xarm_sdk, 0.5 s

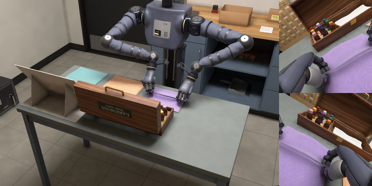R 420 85 829, 3 17 -98, 100 2 3, 3, tips 16 42 122, 23 59 124, 7 60 124, -10 43 56, -22 41 51. L 417 278 829, 4 -18 -98, -100 -1 -4, 3, tips 16 -42 122, 23 -60 124, 6 -59 124, -10 -43 56, -22 -42 51. Base. Camera 1839 814 1885, -72 -42 -56, -49 87 -1
right.set_servo_cartesian([419.5, 84.7, 829.0, 178.3, -10.0, 91.4])
right.set_gripper_position(23)
right.move_thumb(15.9, 41.8, 122.0)
right.move_index(22.7, 59.1, 123.9)
right.move_middle(6.5, 59.9, 124.4)
right.move_ring(-9.7, 42.7, 56.0)
right.move_little(-21.8, 41.4, 51.2)
left.set_servo_cartesian([416.7, 277.9, 828.7, -177.9, -10.2, -89.9])
left.set_gripper_position(27)
left.move_thumb(16.1, -41.6, 121.7)
left.move_index(22.7, -60.0, 124.4)
left.move_middle(6.4, -59.3, 124.1)
left.move_ring(-10.0, -43.0, 55.9)
left.move_little(-21.8, -41.9, 51.2)
base.move(0.0, 0.0, 0.0)

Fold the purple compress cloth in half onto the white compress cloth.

right.set_servo_cartesian([420.2, 84.4, 862.4, 178.3, -10.0, 91.4])
right.set_gripper_position(0)
right.move_thumb(16.9, 54.0, 117.0)
right.move_index(21.7, 52.1, 121.9)
right.move_middle(5.6, 52.0, 121.4)
right.move_ring(-9.9, 42.2, 56.1)
right.move_little(-21.5, 41.5, 51.2)
left.set_servo_cartesian([416.9, 278.0, 862.2, -177.9, -10.1, -89.9])
left.set_gripper_position(0)
left.move_thumb(17.0, -53.4, 116.8)
left.move_index(21.7, -52.3, 121.7)
left.move_middle(6.0, -52.8, 121.2)
left.move_ring(-10.3, -42.6, 55.8)
left.move_little(-21.5, -41.9, 51.2)
